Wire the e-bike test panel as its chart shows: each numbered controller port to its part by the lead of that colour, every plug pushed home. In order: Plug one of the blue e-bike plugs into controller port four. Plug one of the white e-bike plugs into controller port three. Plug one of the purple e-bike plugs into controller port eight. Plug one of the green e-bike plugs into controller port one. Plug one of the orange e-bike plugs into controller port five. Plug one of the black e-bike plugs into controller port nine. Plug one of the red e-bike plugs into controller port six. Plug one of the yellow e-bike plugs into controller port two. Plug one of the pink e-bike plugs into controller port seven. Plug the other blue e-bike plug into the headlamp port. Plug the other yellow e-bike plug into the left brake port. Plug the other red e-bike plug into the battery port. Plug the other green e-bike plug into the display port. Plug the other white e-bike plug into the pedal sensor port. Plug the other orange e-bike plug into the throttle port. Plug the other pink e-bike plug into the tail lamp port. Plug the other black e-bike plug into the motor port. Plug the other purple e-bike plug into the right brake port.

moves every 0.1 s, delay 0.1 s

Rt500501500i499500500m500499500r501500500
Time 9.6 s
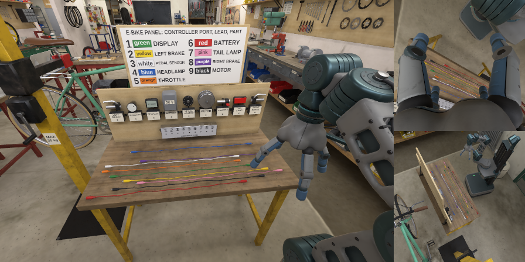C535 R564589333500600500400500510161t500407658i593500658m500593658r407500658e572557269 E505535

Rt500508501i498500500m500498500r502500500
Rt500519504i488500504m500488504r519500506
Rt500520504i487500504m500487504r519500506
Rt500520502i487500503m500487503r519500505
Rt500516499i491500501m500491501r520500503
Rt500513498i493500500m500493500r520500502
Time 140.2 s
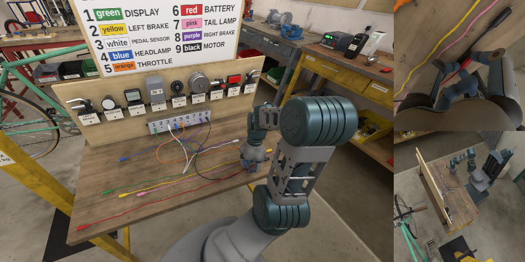C544 R559663360505599489534488407004t500489657i546500657m500512657r523500598e555553311 E473543

hold
Rm500496498
hold
Rt500498500m500502500
hold
Rt500498500
Rt500498500
Rt500498500m500502500
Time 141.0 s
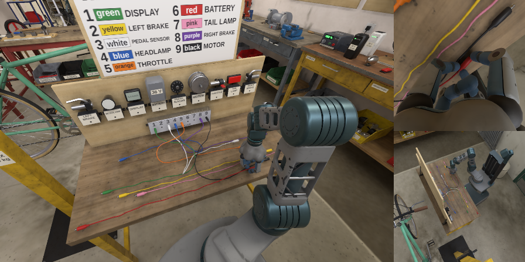C544 R559664360505599489534488407006t500488657i546500657m500514656r523500598e555553311 E473543

Rt500498500
hold
Rm500501500
Rm500501500
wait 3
R500501500500501501500
hold
hold
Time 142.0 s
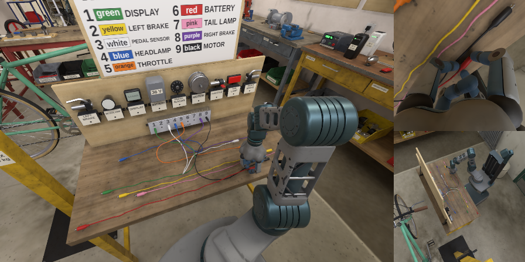C544 R559664360505599489534488407011t500486657i546500657m500516656r523500598e555553311 E473543

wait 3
Rt500502500m500498500
hold
hold
Rt500502500
Rt500502500m500498500
Rt500502500
Rt500503499i499500500
Rt500503499i499500500m500498500
Rt500503499i499500500
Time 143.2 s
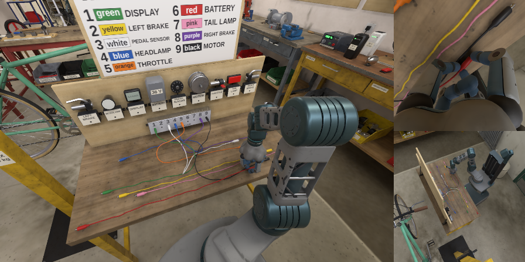C544 R559664360505599489534488407004t500490657i546500657m500513657r523500598e556553311 E473543

hold
hold
R500499500m500488495
R500497501500500500500
R500494504501499498500
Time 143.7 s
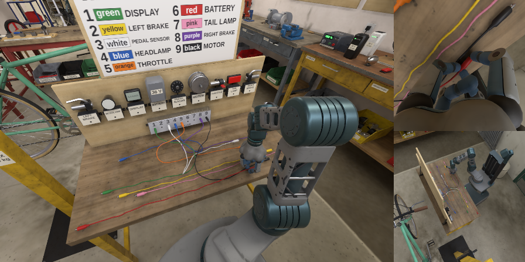C544 R559663360504599489534488407003t500491657i546500657m500512657r523500598e555553311 E473543

R499491507502499495500t500504498i501500500m500491496
R498489510503499492500i501500500
R497488511503499491500
R498488512503499491500
R498488511503499491500
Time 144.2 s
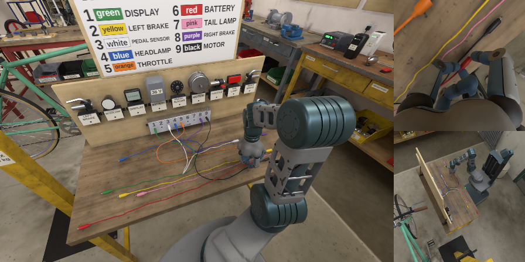C544 R559659363514599493534488407002t500490657i546500657m500510657r523500598e553552310 E473543

R498489510503499492500
R498491508502499493500
hold
hold
R500500500500500499500
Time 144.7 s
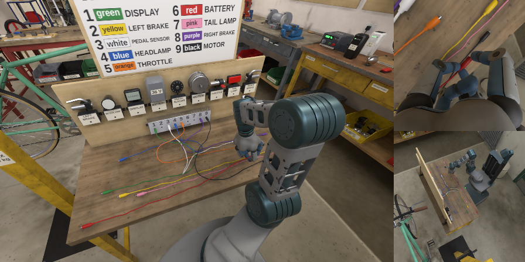C544 R559654368526596497534488407002t500490657i546500657m500510657r523500598e550552311 E473543

hold
hold
Ri493500502
hold
Ri493500502
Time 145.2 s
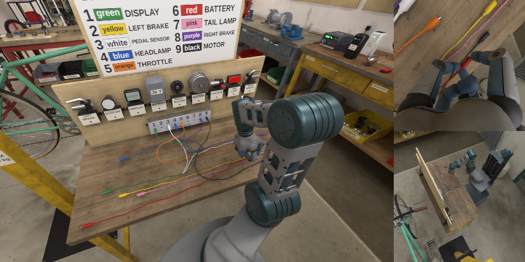C544 R558654368527596497534488407002t500490657i546500658m500510657r523500598e549552311 E473543

Ri491500501
Ri489500500
Ri488500499
Ri487500498
hold
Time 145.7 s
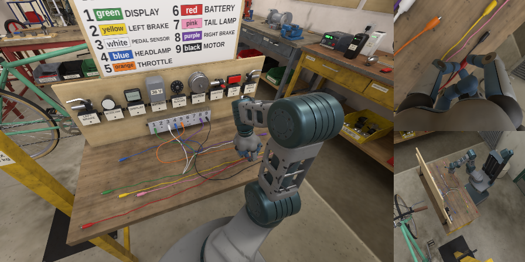C544 R558654368527596497534488407002t500490657i533500660m500510657r523500598e549552311 E473543

hold
hold
hold
R496489501501499500500i496500499
R491479502501497500500i495500498
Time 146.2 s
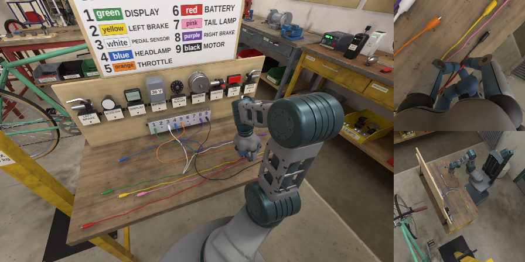C544 R559654368527596497534488407002t500490657i525500658m500510657r523500598e549552311 E473543

R484477505502492498500
R478482508502487496500i495500498
R476488509503484495500
R477494509503483496500
R478496509504483496500
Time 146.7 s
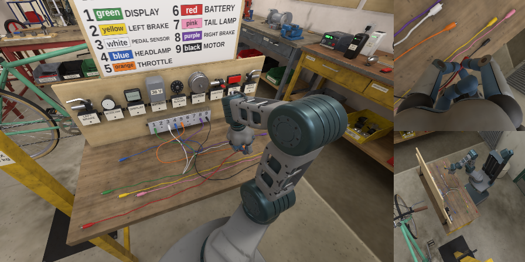C544 R550644371531595506549490413002t500490657i521500657m500510657r523500598e548551307 E473543

R477497509504483496500
R477497509505482496500
R478497509505482497500
R478496509505483498500
R478496509505483498500
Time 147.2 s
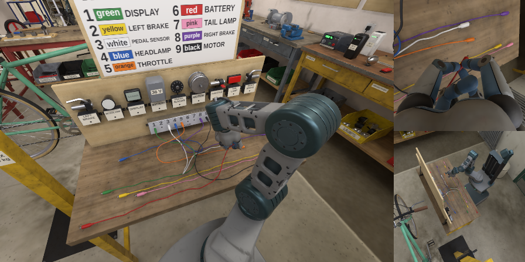C544 R538642377533592524573492433002t500490657i521500657m500510657r523500598e547551307 E473543

R478496509506482498500
R478497509506482498500
R478496510506483499500
R478497510506483499500
R479497509506482500500
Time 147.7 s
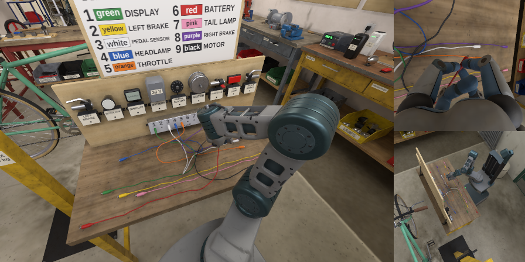C544 R526640382525587542591494458002t500490657i521500657m500510657r523500598e547552307 E473543

R479496509506482500500
R479496509506483500500
R478497510506483500500
R479497510506482501500
R480496510506482502500
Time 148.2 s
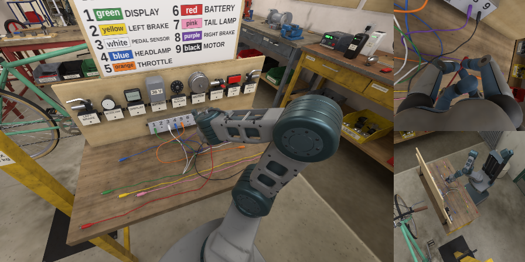C544 R514638388510581557599496488002t500490657i521500657m500510657r523500598e549552306 E473543

R480496510506483502500
R479497510506483502500
R478498513505482503500
R479500518505483503500
R479507528504487503500e484500520
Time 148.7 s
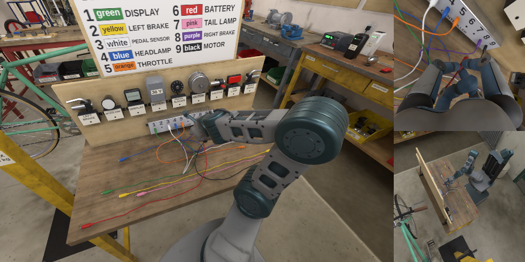C544 R503637394488575565598499520002t500490657i521500657m500510657r523500598e550552305 E473543

R480515537502492502500e476503534
R485521537e474507537
R488524531
R492523520
R497520512
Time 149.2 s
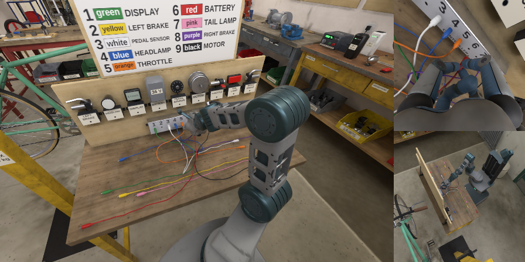C544 R493644410478573565594500533002t500490657i521500657m500510657r523500598e538553319 E473543

R499512505
hold
hold
hold
hold
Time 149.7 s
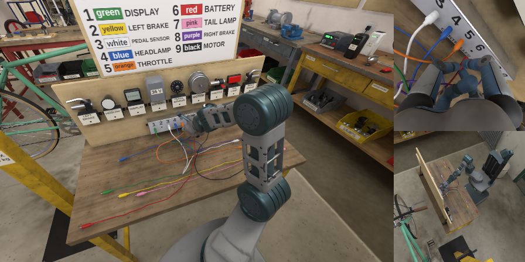C544 R492650413477572565595500533002t500490657i521500657m500510657r523500598e535555325 E473543

R499500504501500500500
R498501508502500501500
R498501509502500501500
R498500507
R498499505501499500500
R499500504
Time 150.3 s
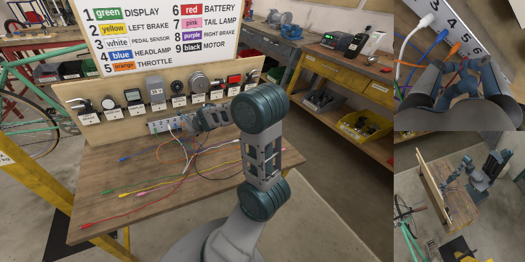C544 R491650417477570567595500533002t500490657i521500657m500510657r523500598e534556327 E473543

hold
hold
hold
R498499503i503500501
R497499506i504500502
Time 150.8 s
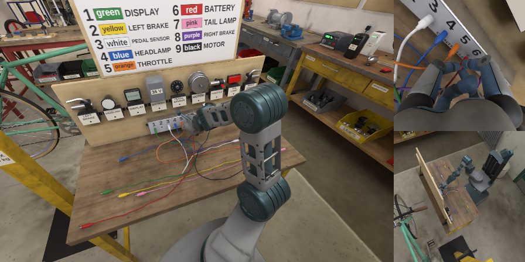C544 R491650418476570567594500533002t500490657i521500657m500510657r523500598e533556328 E473543

R497500507i505500502
R497500508i505500502
R497499509i501500500
R496499510i498500499
hold
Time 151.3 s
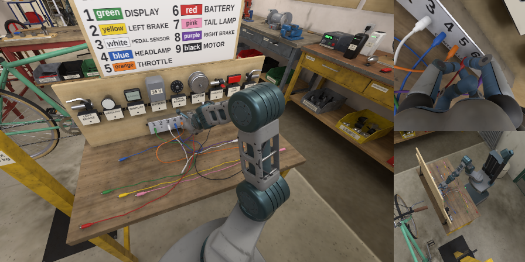C543 R490650420477571567594500533001t500490657i526500659m500510657r523500598e532557329 E473543

hold
hold
R499499502
R500499498
R502499494
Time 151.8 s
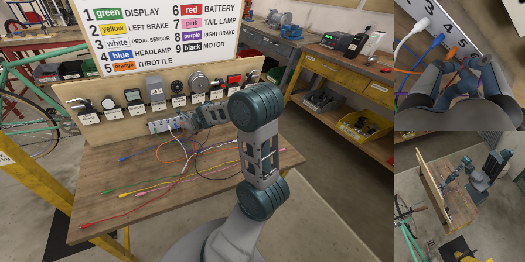C544 R490650420476570567594500533002t500489657i524500658m500510657r523500598e532557329 E473543

R503499491
R504500488i499500500
R503500489
R503501492
hold
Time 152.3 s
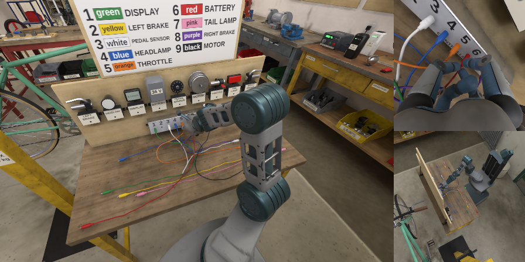C544 R491649416476570568594500533001t500490657i523500658m500509657r523500598e534556326 E473543

hold
hold
Rt500494500i507500499m500507501
hold
Ri507500499
R500500499i510500500
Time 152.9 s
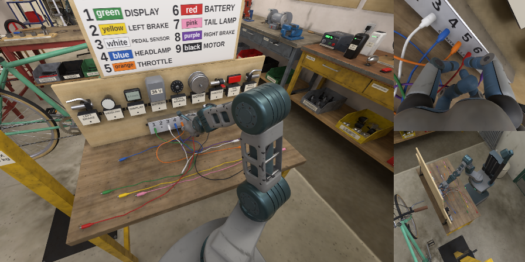C544 R491649416476570567594500533010t500485657i528500657m500514657r523500598e534556326 E473543

Ri511500500m500501500
Ri512500501
Ri511500500
hold
hold
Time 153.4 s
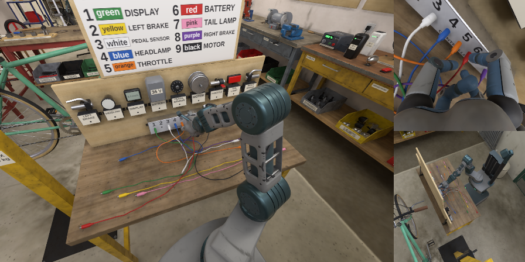C544 R491650415476570567594500533013t500484657i542500657m500516658r523500598e534555326 E473543

Ri502500500
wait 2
R503489494500501500500
R508479488499503500500
R519475482497507499500
R529479481494512497500
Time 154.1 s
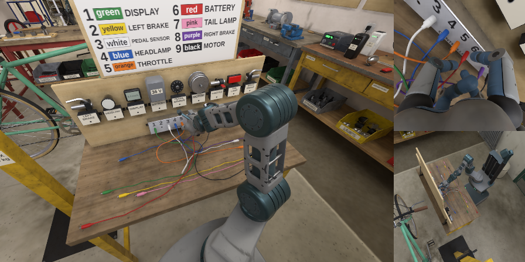C544 R493645413477570567595500532013t500484657i545500657m500516658r523500598e537554322 E473543

R535485482492516497500
R536491484492518497500
R537495486491518497500
R537496487491518497500
R537496489491518498500
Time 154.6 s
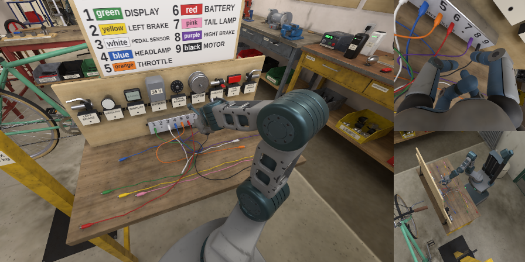C544 R511638404498579561600498506013t500484657i545500657m500516658r523500598e544552311 E473543

R536498490491518499500
R536499492491519500500
R535501492491518500500
R535501493491518500500
R535501493491518501500
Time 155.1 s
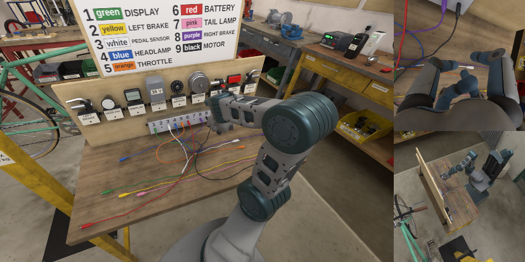C544 R530638398516588546596496474013t500484657i545500657m500516658r523500598e546551309 E473543

R535501493491518502500
R535501493492518502500
R535501494492518502500
R535502494492518503500e507502512
R535503494492517504500
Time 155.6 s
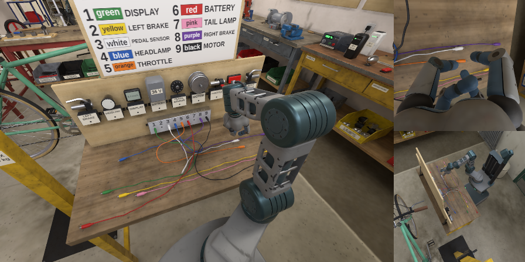C544 R549638393524594525583493445013t500484657i545500657m500516658r523500598e546552313 E473543

R536503494493517504500
R534504496494518504500
R534505497494518505500
R535506498494517506500
R534508499494517506500
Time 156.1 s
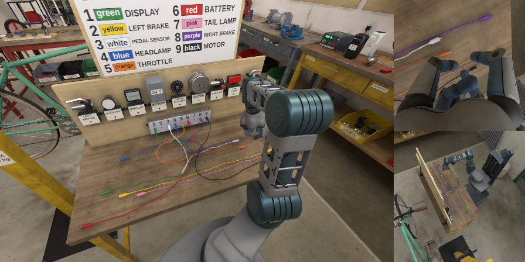C544 R567641390521598505562491422013t500484657i545500657m500516658r523500598e551554320 E473543

R534509499495518506500
R533511499495517506500
R528518498496514505500
R521526498498511504500
R513528497499506502500
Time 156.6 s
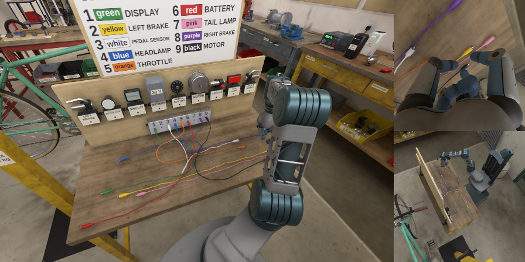C544 R584647389509599490538488408013t500484657i545500657m500516658r523500598e559559330 E473543

R506525497
R500515498
R499505499
hold
hold
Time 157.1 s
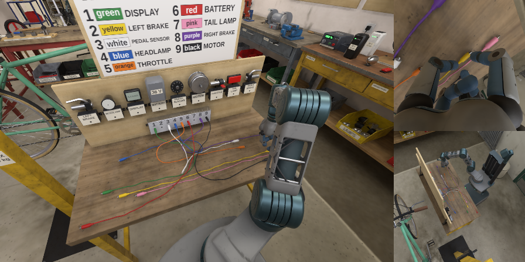C544 R587657388506599489533487406013t500484657i545500657m500516658r523500598e563561334 E473543

hold
R501501500503500501500
R501503499506500502500
R502503498507500503500
R501504497507500503500
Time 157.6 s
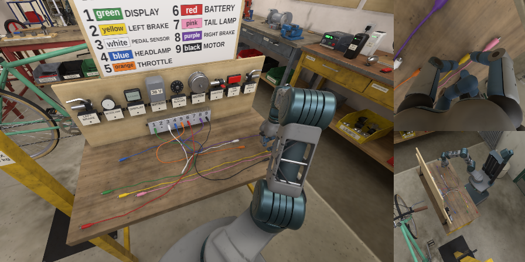C544 R588658388505600494533493406013t500484657i545500657m500516658r523500598e564560331 E473543

R501504498507500503500
R502503498508500503500
R502503498508500503500
R501504497507500503500
R500506498505500503500
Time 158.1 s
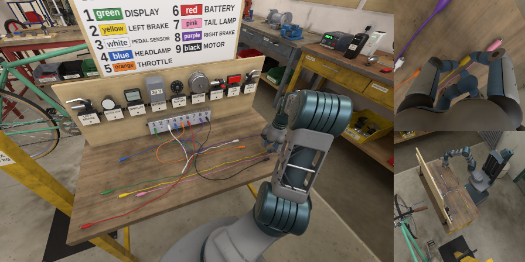C544 R588660387500600507533507406013t500484657i545500657m500516658r523500598e566558324 E473543

R500508499504500502500e508502494
R501509500e507503498
R501508500e503502501
hold
hold
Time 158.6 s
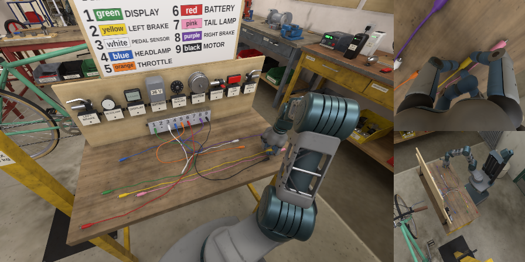C544 R588664387498599512533512406013t500484657i545500657m500516658r523500598e569559323 E473543

R500500499
Ri499500501
hold
hold
Ri499500500
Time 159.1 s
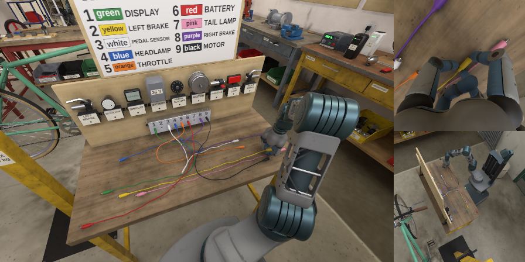C544 R588664387498599512533512406013t500484657i545500658m500516658r523500598e569559323 E473543

hold
Rt500502500i501500499m500498500
Rm500498499
Rm500498499
Rt500502500m500497499
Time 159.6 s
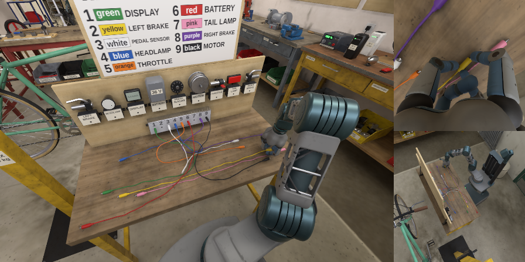C544 R588664387498599512533512406010t500485657i546500657m500514657r523500598e569559323 E473543

Rt500502500
Ri499500500
Rt500502500m500498499
Rm500497499
hold
hold
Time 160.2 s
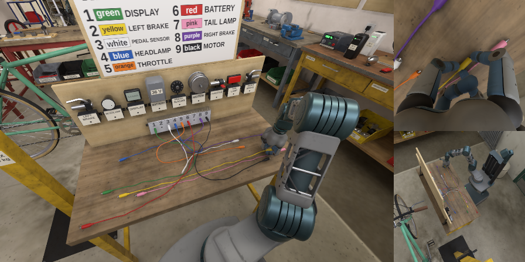C544 R588664387498599512533512406006t500487658i546500657m500513657r523500598e569559323 E473543

Rt500503499i499500501m500497499
hold
hold
Ri498500500
hold
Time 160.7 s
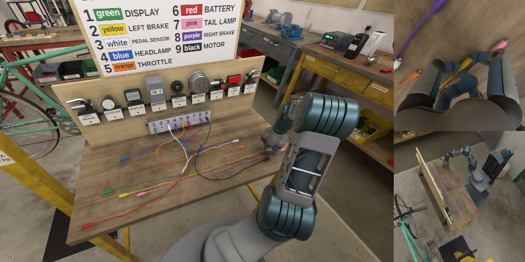C544 R588664387498599512533512406004t500488658i546500658m500511657r523500598e569559323 E473543

Ri499500500
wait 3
R500499500i499500499
R500497500i499500498
R500494500501500498500
R499491499502501495500i500500499
R498489498503501492500
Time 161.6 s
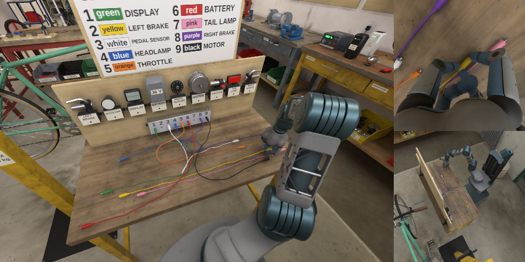C544 R588662387499599513533512406004t500489658i545500657m500511657r523500598e568558322 E473543

R499488498503501491500i500500501
R499488498503501491500
R498488498503501491500
R498489498503501492500
R499491498502501493500
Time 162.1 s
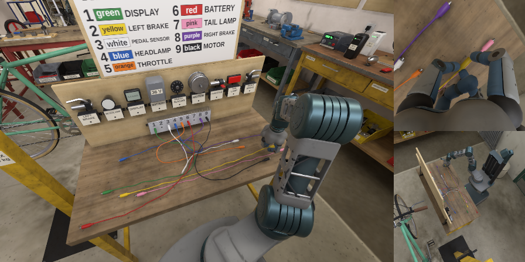C544 R588656386514597518533513406004t500489658i545500657m500511657r523500598e562555315 E473543

R500495499
hold
hold
hold
hold
Ri490500501
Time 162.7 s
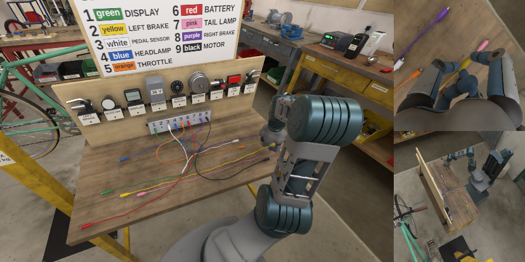C544 R588654385520596520533512406004t500489658i545500657m500511657r523500598e560554313 E473543

Ri493500502
Ri493500502
Ri493500502
Ri490500500
Ri488500499
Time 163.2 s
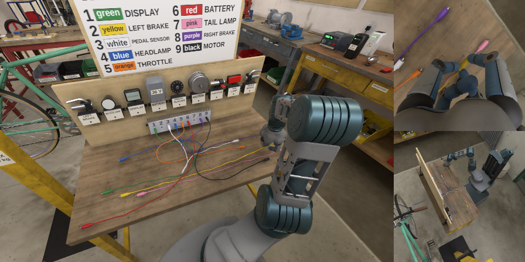C544 R588654385520596520533512406004t500489657i536500660m500511657r523500598e560554313 E473543

Ri487500497
hold
hold
hold
R499498500
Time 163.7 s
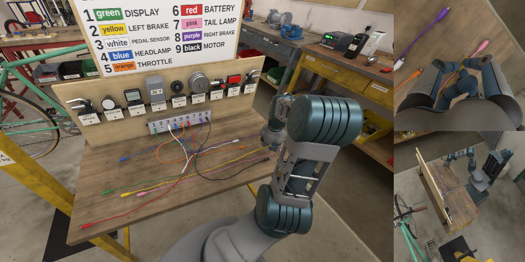C544 R588654385520596520533512406004t500489657i523500658m500511657r523500598e560554313 E473543

R495489498500499499500i498500500
R488479496501497499500
R473477495501492498500i498500500
R460482496500487496500
R451489498500483495500i498500500
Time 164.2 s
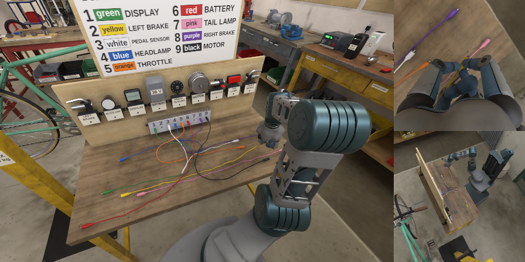C544 R580646384521595523541513410004t500489657i522500658m500511657r523500598e557552307 E473543

R448494499501482495500i499500500
R448495499502482495500
R448496499502482495500
R448496499502481495500
R449496499502481495500
